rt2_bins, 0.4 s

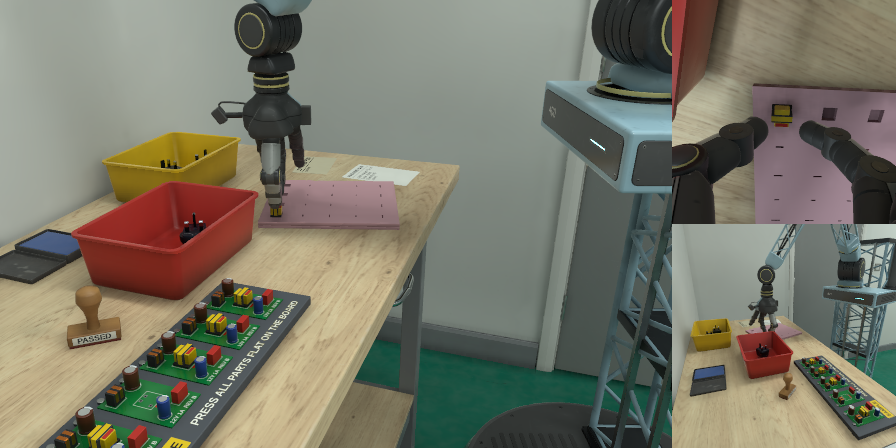R 639 -76 60, 0 -2 -100, -1 -100 2, 28, tips 0 -27 176, 30 122 159, 0 25 178, -30 124 157. Camera 507 962 431, 2 -92 -39, -100 -2 0

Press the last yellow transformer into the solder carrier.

0 129 129 120 128 128 128 208 128 128 128 128 128 128 128 128 128 128 128 128
